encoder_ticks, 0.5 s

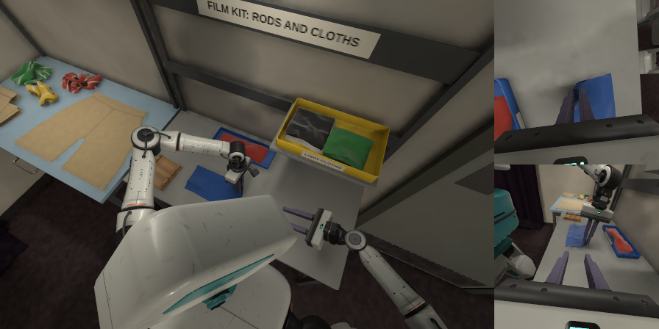R joints 79 74 -100 124 143 -34 -79, 361 -87 136, 6 90 -42, 100 -7 0, 40. L joints 98 35 -110 101 -79 73 -31, 427 138 37, -11 -6 -99, -99 6 11, 11. Torso joints 327. Base. Camera 79 -79 973, 44 22 -87, 44 -90 -1
2951,2891,909,3455,3680,1664,1145,40,3157,2445,794,3196,1145,2881,1695,11,327,0,0,2048

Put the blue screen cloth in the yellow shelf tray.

2951,2891,909,3454,3679,1664,1145,40,3167,2475,803,3215,1153,2883,1677,6,327,0,0,2048
